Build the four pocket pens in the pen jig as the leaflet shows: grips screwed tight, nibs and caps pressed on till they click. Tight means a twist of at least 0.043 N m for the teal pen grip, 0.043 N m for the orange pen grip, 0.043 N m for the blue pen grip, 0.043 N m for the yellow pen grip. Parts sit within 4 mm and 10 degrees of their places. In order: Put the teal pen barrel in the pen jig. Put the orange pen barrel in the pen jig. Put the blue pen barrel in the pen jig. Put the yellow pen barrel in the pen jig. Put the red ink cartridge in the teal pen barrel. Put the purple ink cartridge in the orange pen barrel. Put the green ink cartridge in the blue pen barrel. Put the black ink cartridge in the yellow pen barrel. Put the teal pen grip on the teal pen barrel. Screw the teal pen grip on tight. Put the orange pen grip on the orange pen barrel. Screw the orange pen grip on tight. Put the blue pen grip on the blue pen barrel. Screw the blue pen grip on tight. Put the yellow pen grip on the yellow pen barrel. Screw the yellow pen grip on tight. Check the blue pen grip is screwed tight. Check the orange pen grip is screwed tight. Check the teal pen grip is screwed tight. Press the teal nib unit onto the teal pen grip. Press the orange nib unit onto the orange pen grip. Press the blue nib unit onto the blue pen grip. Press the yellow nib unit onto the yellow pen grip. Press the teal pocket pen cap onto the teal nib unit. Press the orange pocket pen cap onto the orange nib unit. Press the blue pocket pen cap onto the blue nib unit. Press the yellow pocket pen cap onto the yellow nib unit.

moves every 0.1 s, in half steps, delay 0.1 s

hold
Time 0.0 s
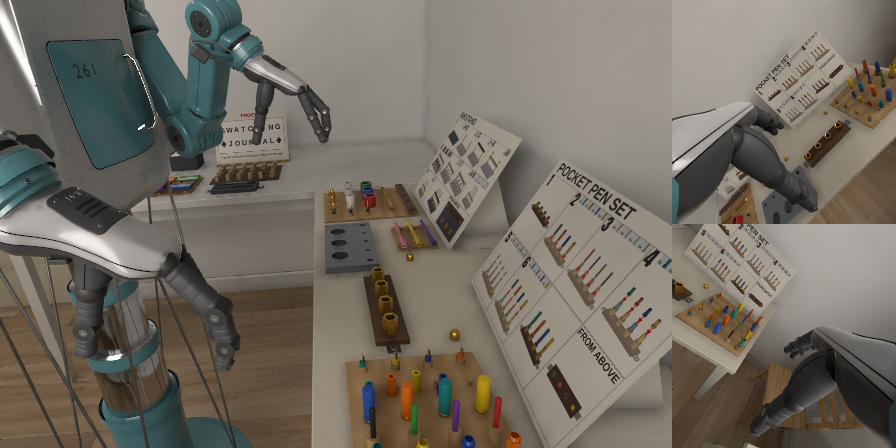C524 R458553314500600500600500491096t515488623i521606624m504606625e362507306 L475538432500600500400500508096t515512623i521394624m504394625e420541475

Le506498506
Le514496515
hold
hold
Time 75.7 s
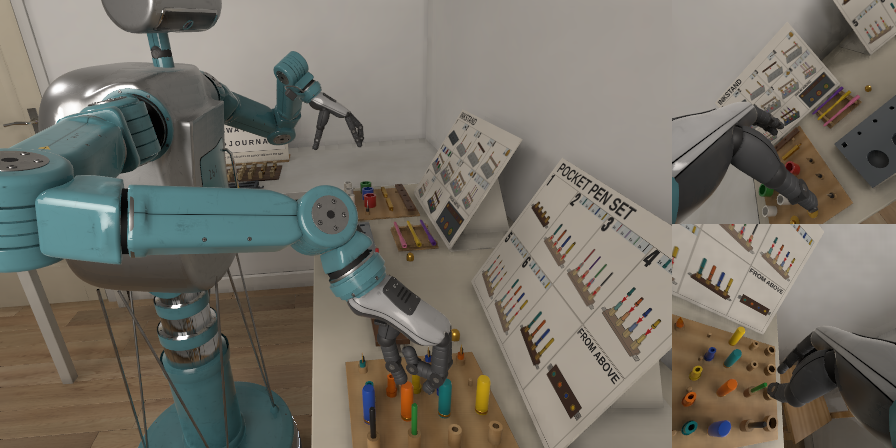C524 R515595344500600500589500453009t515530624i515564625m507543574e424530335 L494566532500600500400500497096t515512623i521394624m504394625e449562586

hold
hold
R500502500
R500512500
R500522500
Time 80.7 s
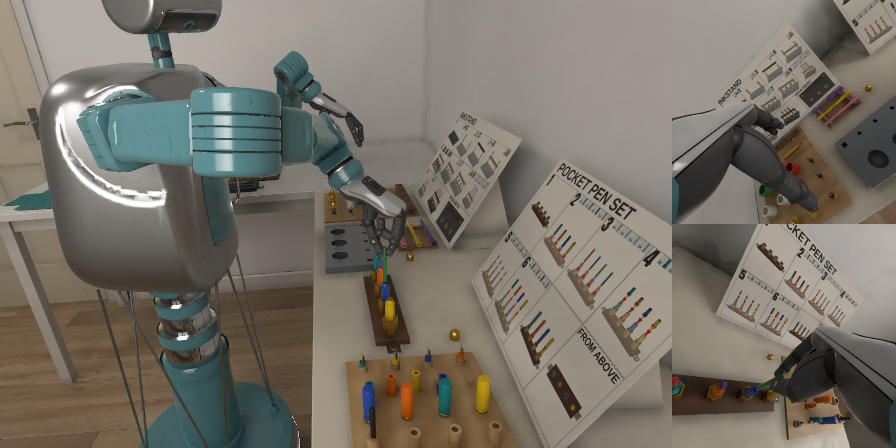C524 R514587416500600500588500453000t515537624i517554625m507545563e470522360 L494566532500600500400500497096t515512623i521394624m504394625e449562586

R500502500
R500502500
R500504500t503511497i501491497
R500504500
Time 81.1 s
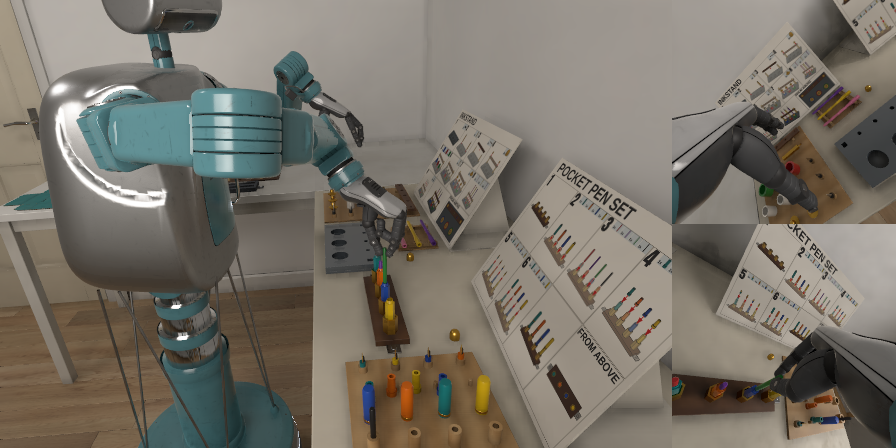C524 R514588416500600500588500453000t515537624i517554625m507545563e470522360 L494566532500600500400500497096t515512623i521394624m504394625e449562586

hold
R500502500
hold
Rt501509497i502489496
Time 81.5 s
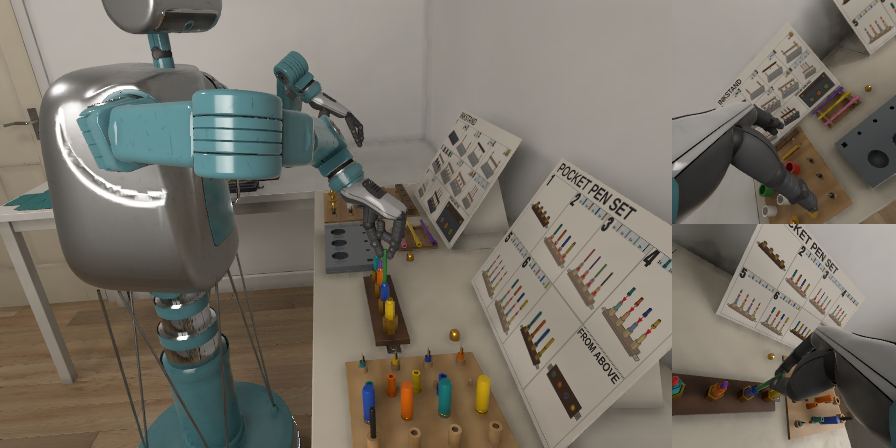C524 R514589416500600500588500453000t517538624i516555626m507545562e470522360 L494566532500600500400500497096t515512623i521394624m504394625e449562586

hold
hold
R500512500
R500524500
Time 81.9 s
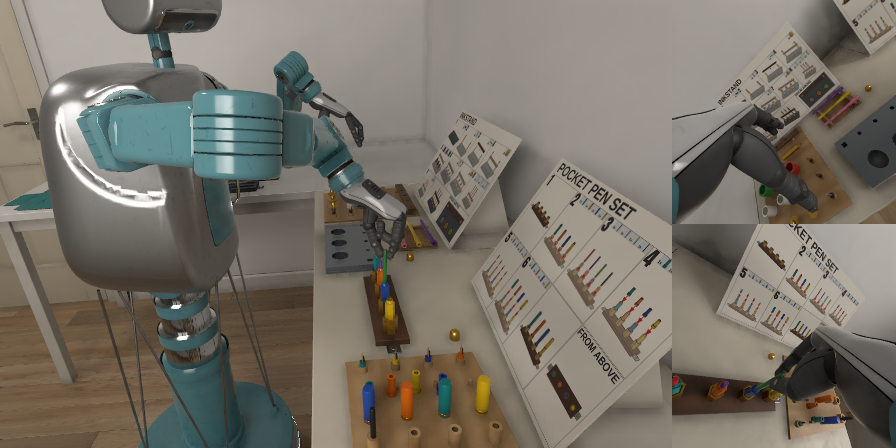C524 R514589416500600500588500453000t516538624i516555626m507545562e470523360 L494566532500600500400500497096t515512623i521394624m504394625e449562586

R500530500
R500532500
R500534500
R498536499
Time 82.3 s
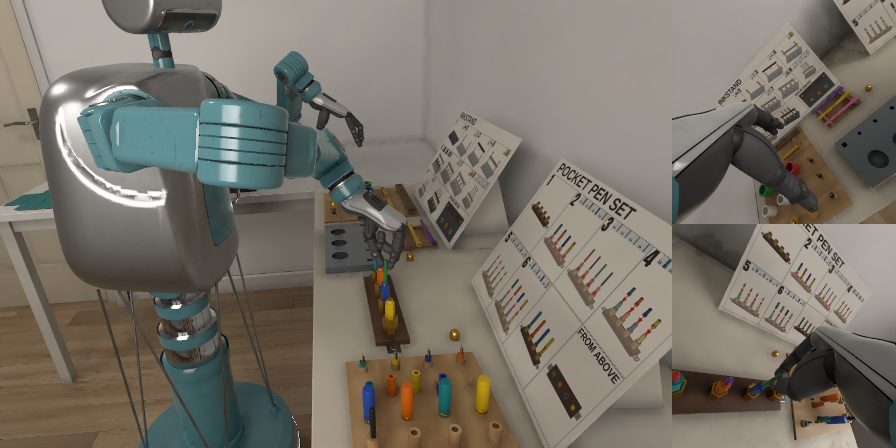C524 R514596416500600500588500453000t516538624i516555626m507545562e471526361 L494566532500600500400500497096t515512623i521394624m504394625e449562586

R500530500
R500522500t500507498i501491497
R500512500t500502499i500497499
Rt500499500i500501500
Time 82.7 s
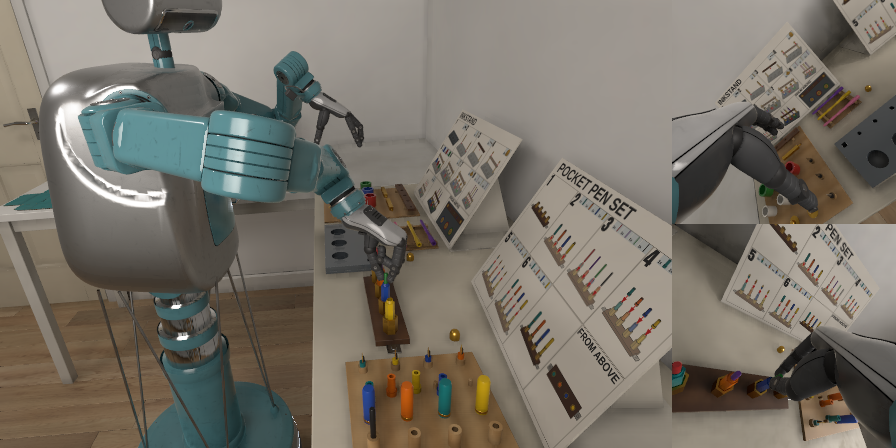C524 R514601416500600500588500453000t516538624i516555626m507545562e472529362 L494566532500600500400500497096t515512623i521394624m504394625e449562586

hold
R499498502t500499500i500502500
Rt501498500i500502500
Rt500494500i499507500m500500502
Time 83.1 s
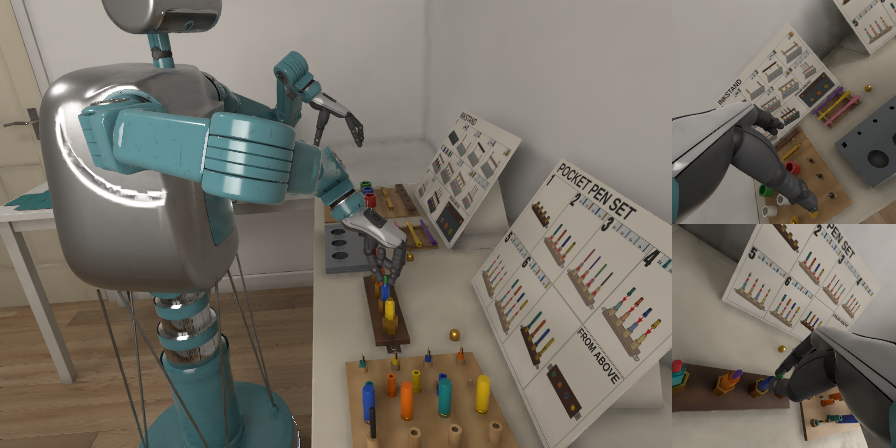C524 R514601416500600500588500453000t516536624i516557626m507545562e472529362 L494566532500600500400500497096t515512623i521394624m504394625e449562586

hold
Rt499496500m500500505
R501498498m500497506
R501484498m499499507
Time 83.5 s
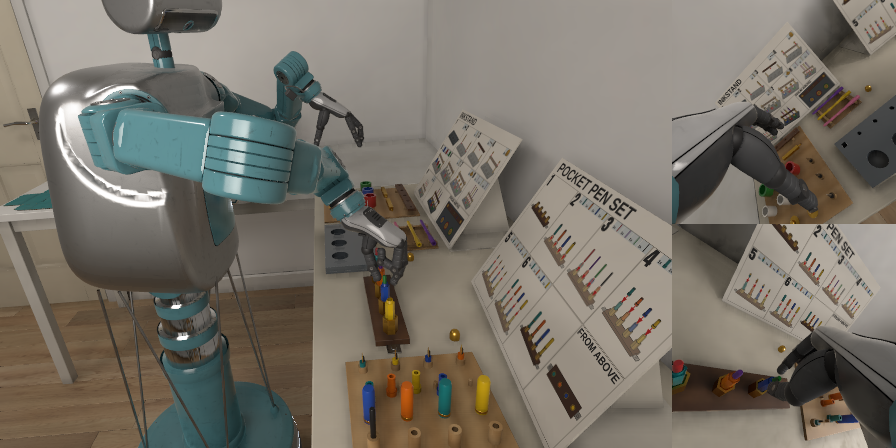C524 R514601417500600500588500453009t516530624i515564626m507544566e472529362 L494566532500600500400500497096t515512623i521394624m504394625e449562586

R499470497
R497464489m499501504
R495462472m500500502
R491466447m500500502
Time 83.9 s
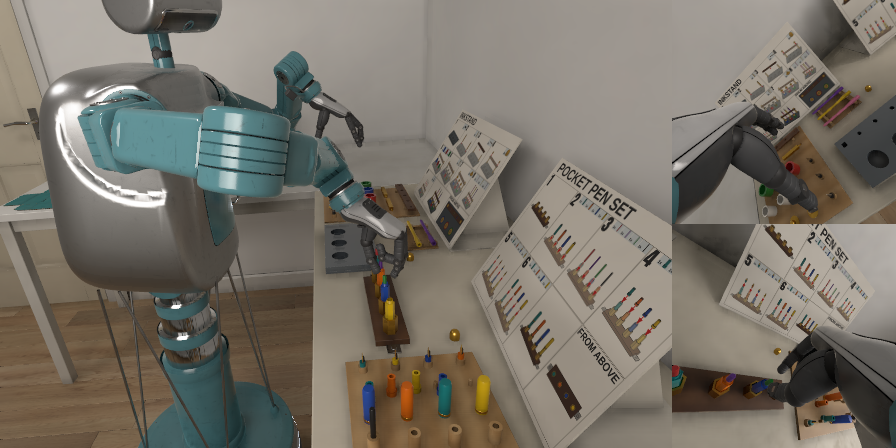C524 R513595415500600500588500453009t515530624i515564626m506543573e469525358 L494566532500600500400500497096t515512623i521394624m504394625e449562586

R489472422
R487478407
R485484401
R484488399
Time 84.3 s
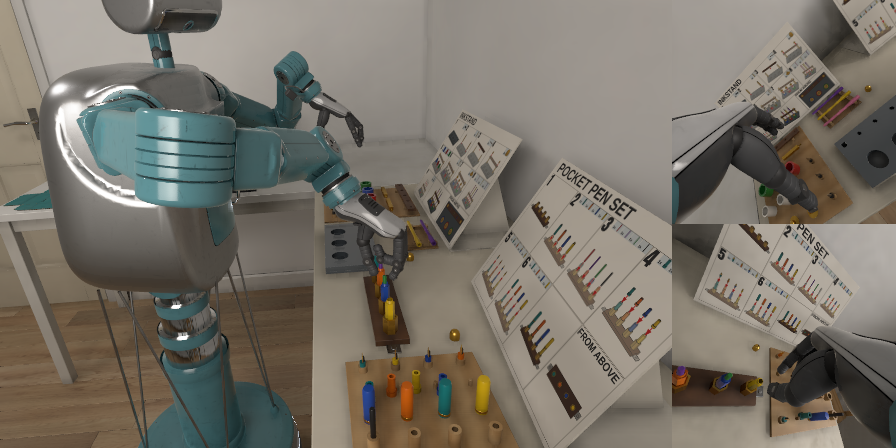C524 R511589397500600500588500453009t515530624i515564626m506543574e451525344 L494566532500600500400500497096t515512623i521394624m504394625e449562586

R484490399
R484492399
R484496399
R485500397
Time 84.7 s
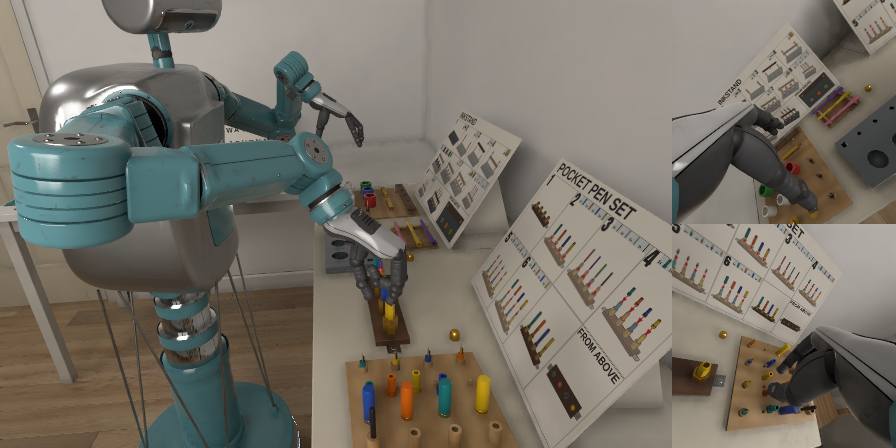C524 R507587375500600500589500454009t515530624i515564626m506543574e429528336 L494566532500600500400500497096t515512623i521394624m504394625e449562586

R485504397
R484510399
R485514406e440516500
R490520425e458516501
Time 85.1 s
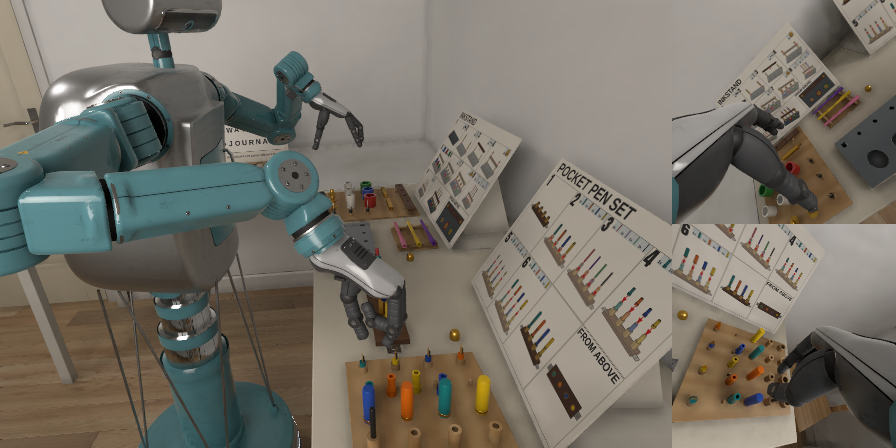C524 R503589353500600500589500453009t515530624i515564626m506543574e413532334 L494566532500600500400500497096t515512623i521394624m504394625e449562586

R493528448
R495530472
R498528492
R500516500
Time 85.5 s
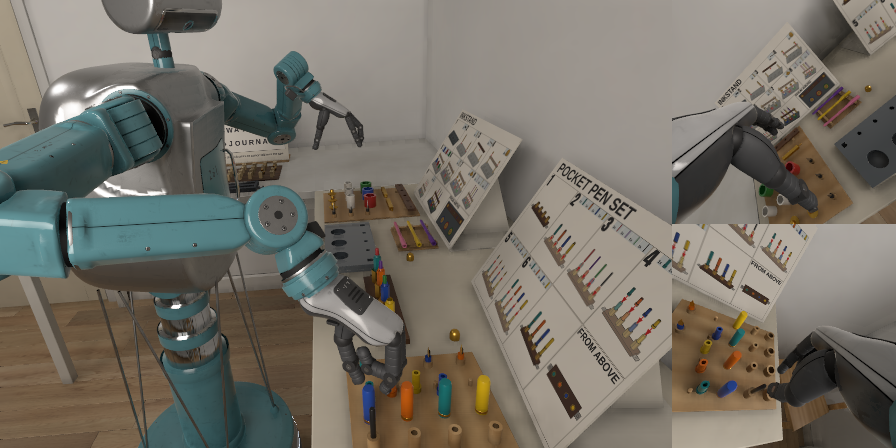C524 R502594343500600500589500453009t515530624i515564626m506543574e411533334 L494566532500600500400500497096t515512623i521394624m504394625e449562586

hold
R500500500
hold
R500502500
R500512500
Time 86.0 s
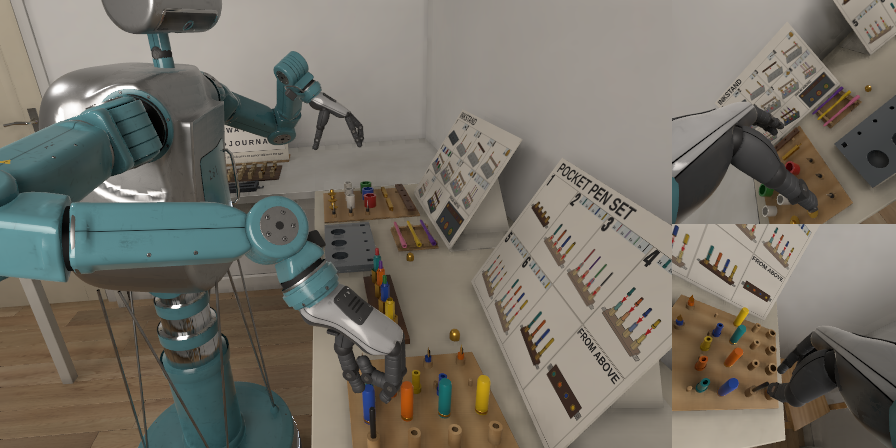C524 R502596344500600500588500453009t515530624i515564626m506543574e411533334 L494566532500600500400500497096t515512623i521394624m504394625e449562586

R500522500
R500530500
R500532500t499502500i500496499
R500528500t500504500i501494500
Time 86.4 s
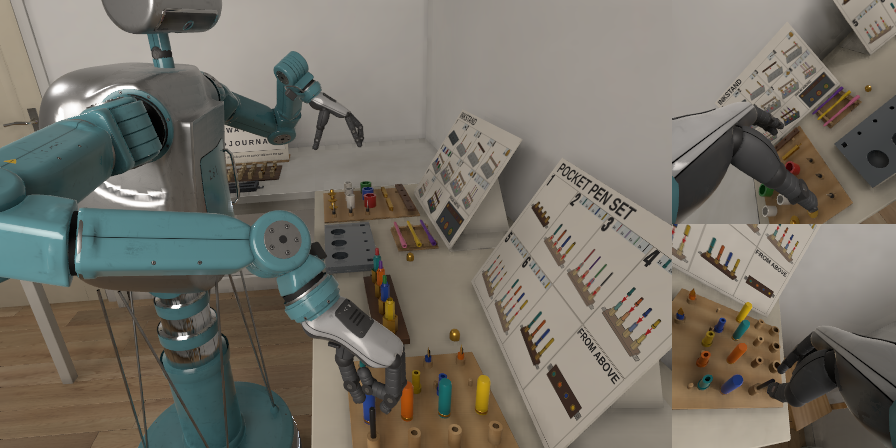C524 R502602344500600500588500453008t515530624i515563626m506543574e413533334 L494566532500600500400500497096t515512623i521394624m504394625e449562586

R500522500
R500512500t500504500i500495500
Rt500504500i500494500
Ri501494500
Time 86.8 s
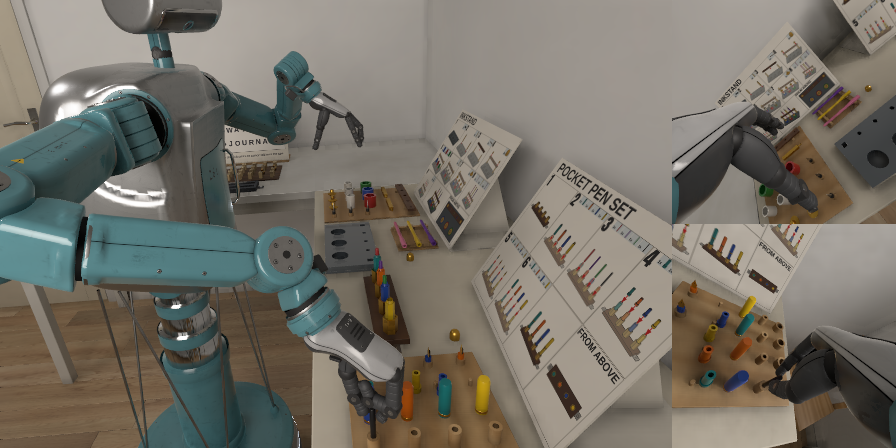C524 R502605344500600500588500453000t515535624i516557626m506543574e414533334 L494566532500600500400500497096t515512623i521394624m504394625e449562586

Rt500504500i501494499
Rt500503499
R500498500t501508498i501492497m500500498
R500484500t501512495i502489495m500500497
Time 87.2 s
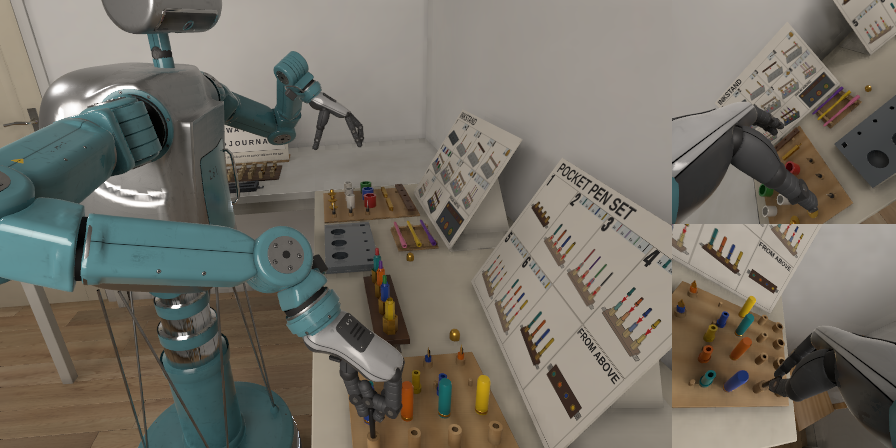C524 R502605343500600500588500453000t515536625i516554626m506543574e413533334 L494566532500600500400500497096t515512623i521394624m504394625e449562586

R501466503m500500497
R500446507t501513496i502488496m500500497
R502434513m500500497
R509432537t502511497m500500497
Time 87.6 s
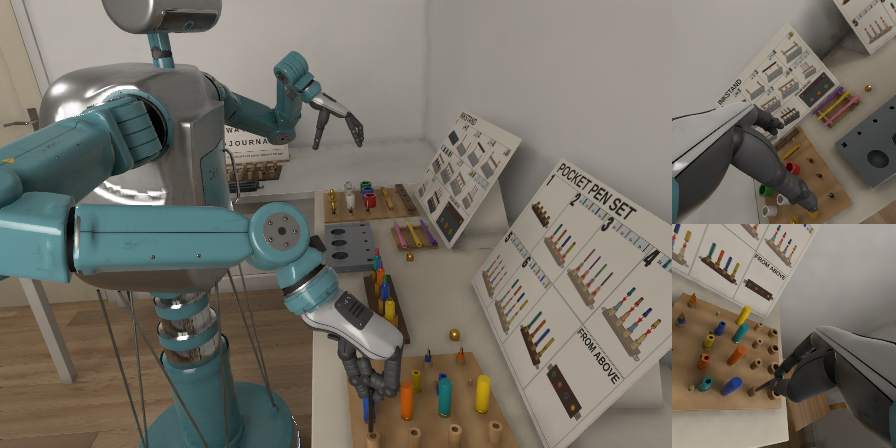C524 R502594345500600500588500453000t515537624i516554626m506543569e411532334 L494566532500600500400500497096t515512623i521394624m504394625e449562586

R514438564
R517448583t502511496i502487495m500500497
R518458593
R520468597m500500497
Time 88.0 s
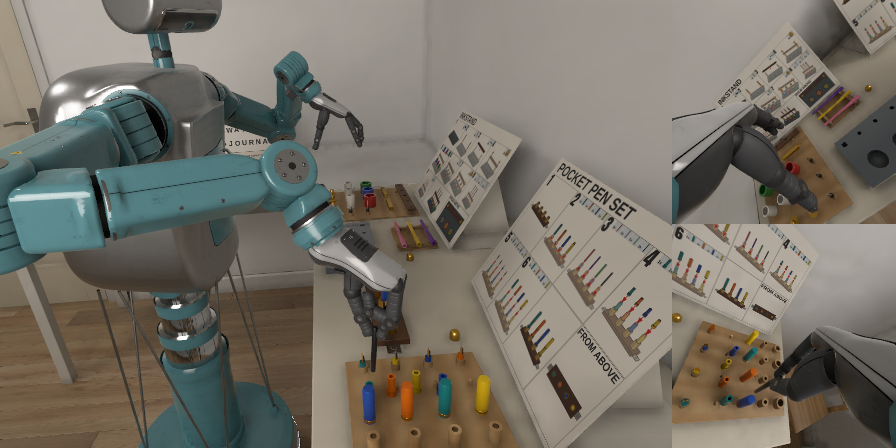C524 R506582362500600500588500453000t515537624i516553626m506543566e421529335 L494566532500600500400500497096t515512623i521394624m504394625e449562586

R519476599
R520482602m500501498e591468522
R520486602e597464533
R521494600e598464542
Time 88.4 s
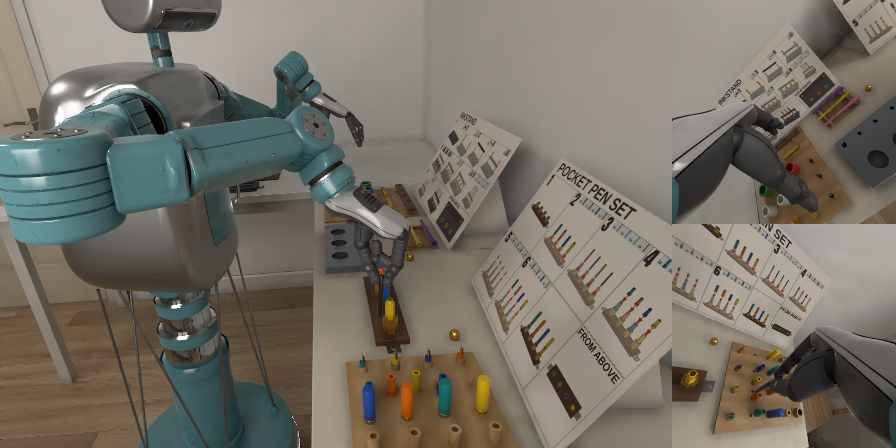C524 R510578384500600500588500453000t515537624i516553626m506544564e440523339 L494566532500600500400500497096t515512623i521394624m504394625e449562586

R519504596
R516512581
R512520560
R506526534 L498500499
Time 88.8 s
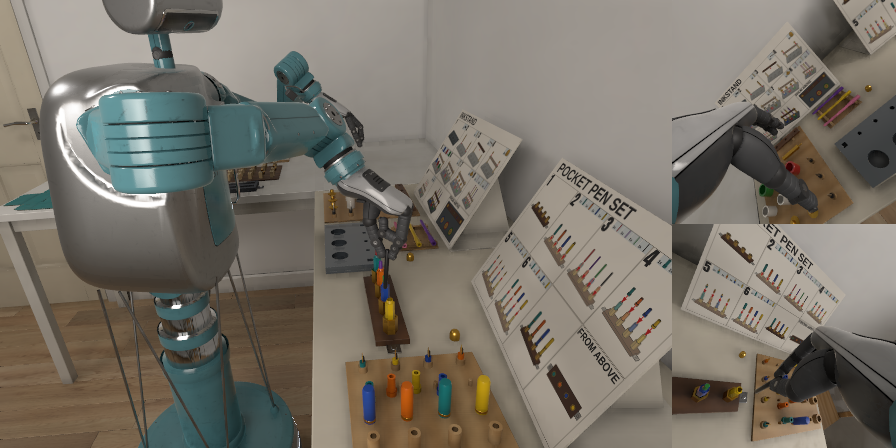C524 R514580401500600500588500453000t515537624i516553626m506544564e457520349 L494566532500600500400500497096t515512623i521394624m504394625e449562586

R503526511
R499518502
R500506500
hold
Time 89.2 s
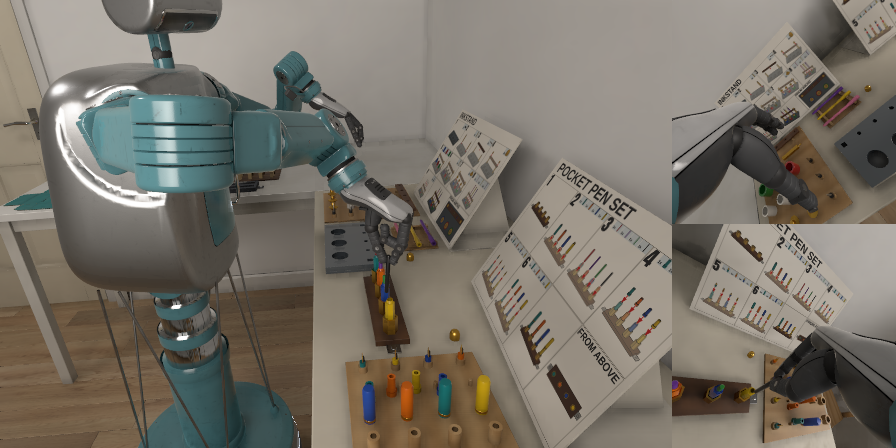C524 R514584403500600500588500453000t515537624i516553626m506544564e459521350 L494566532500600500400500497096t515512623i521394624m504394625e449562586

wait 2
R503502499
R505504499
R505506499
R504506498
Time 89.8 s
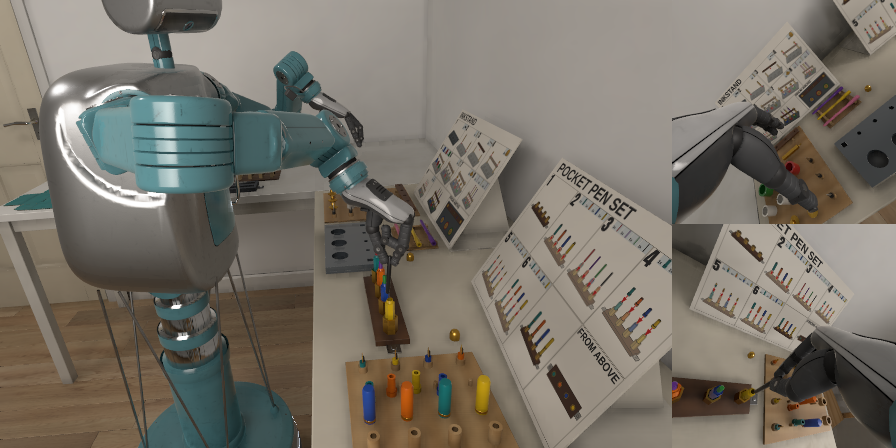C524 R515584402500600500588500453000t515537624i516553626m506544564e459521350 L494566532500600500400500497096t515512623i521394624m504394625e449562586

R503506499
R501508498t503512496i502489496m500501499
R500510500
R500508500
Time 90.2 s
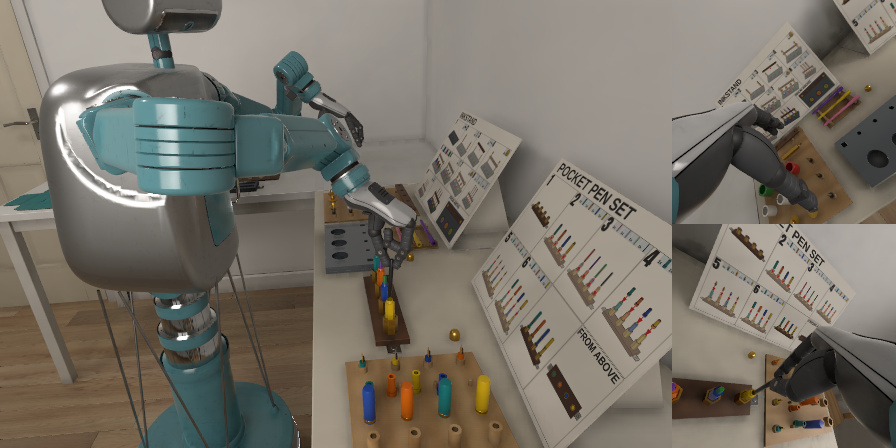C524 R515586402500600500588500453000t515537624i516553626m506545563e459522350 L494566532500600500400500497096t515512623i521394624m504394625e449562586

R500506500
R500504500
R500504500
R500504500
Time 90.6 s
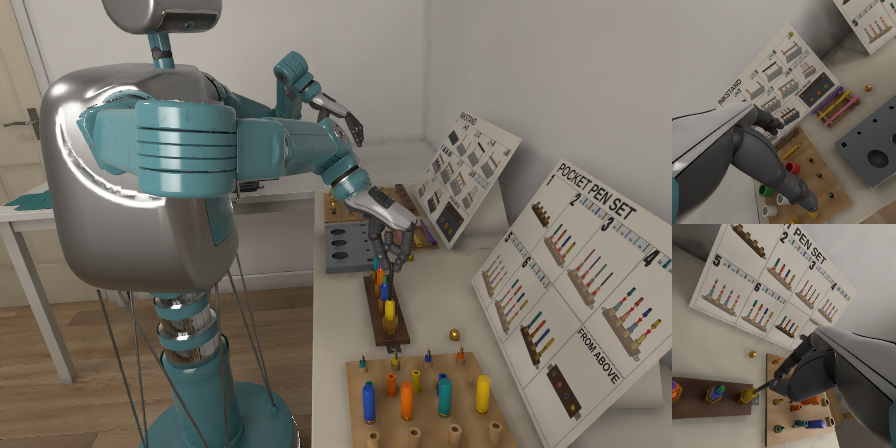C524 R515587402500600500588500453000t516537624i517553626m506545563e460522350 L494566532500600500400500497096t515512623i521394624m504394625e449562586

hold
R500502500
R500504500
hold
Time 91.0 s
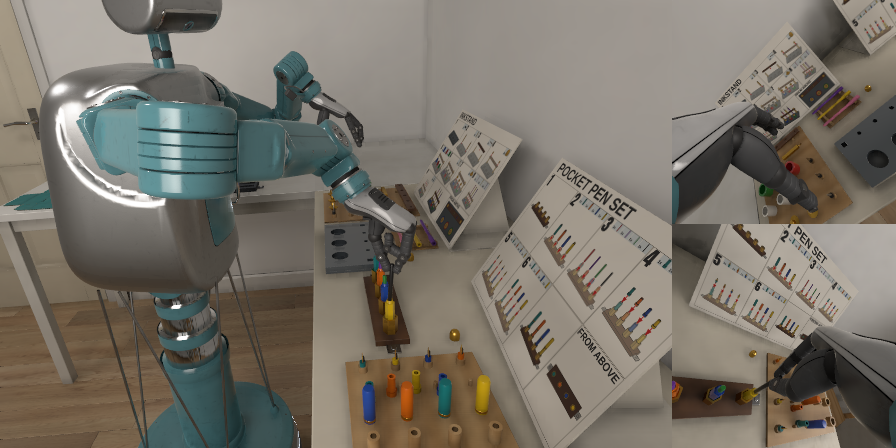C524 R515588402500600500588500453000t516537624i517553626m506545563e460523350 L494566532500600500400500497096t515512623i521394624m504394625e449562586

R500502500
R500502500
hold
hold
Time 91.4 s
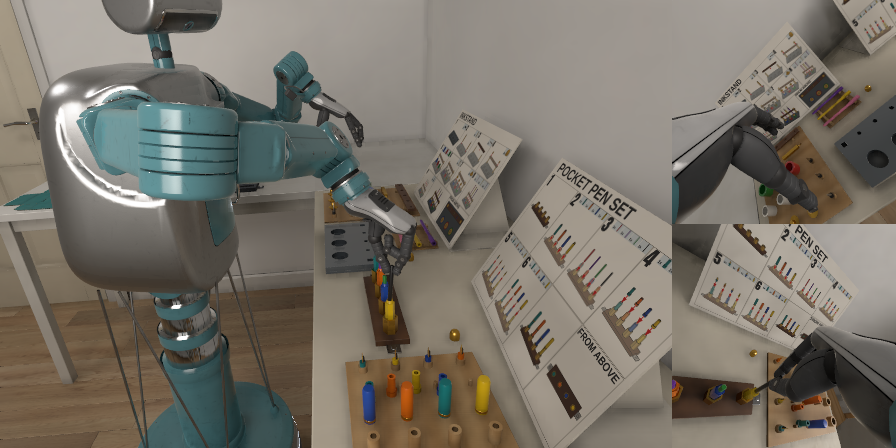C524 R515589402500600500588500453000t516537624i517553626m506545563e460523350 L494566532500600500400500497096t515512623i521394624m504394625e449562586

hold
R500512500
R499524502
R497532501
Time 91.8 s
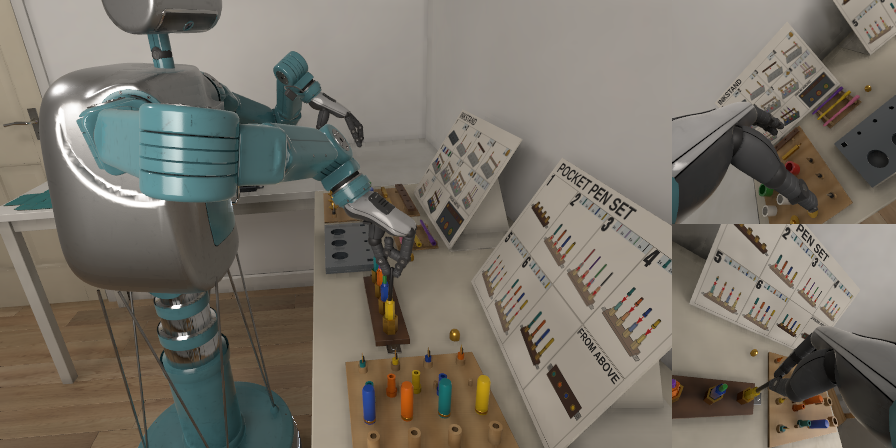C524 R515591402500600500588500453000t516537624i517553626m506545563e460524351 L494566532500600500400500497096t515512623i521394624m504394625e449562586

R497534501
R497534501
R496534502
R496530502
